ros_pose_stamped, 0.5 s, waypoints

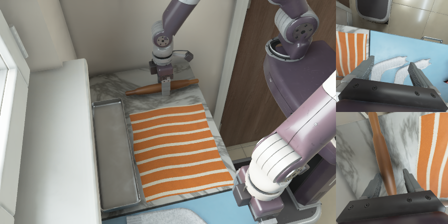R 472 -244 36, -1 0 -100, -1 100 0, 60. L 396 288 149, 0 0 -100, 0 100 0, 94. Base. Camera 624 479 771, -15 -62 -77, -97 23 0
right_pose: {position: {x: 0.4721, y: -0.2437, z: 0.0356}, orientation: {x: 0.007, y: -1.000, z: -0.001, w: 0.007}}
right_gripper: {position: 0.0596}
left_pose: {position: {x: 0.3965, y: 0.2885, z: 0.1490}, orientation: {x: 0.000, y: -1.000, z: 0.000, w: 0.001}}
left_gripper: {position: 0.0940}
base: {forward: 0.0000, left: 0.0000, turn_left: 0.000}

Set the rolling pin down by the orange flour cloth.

right_pose: {position: {x: 0.4720, y: -0.2433, z: 0.0151}, orientation: {x: 0.011, y: -1.000, z: 0.001, w: 0.003}}
left_pose: {position: {x: 0.3968, y: 0.2884, z: 0.1489}, orientation: {x: 0.000, y: -1.000, z: 0.001, w: 0.001}}
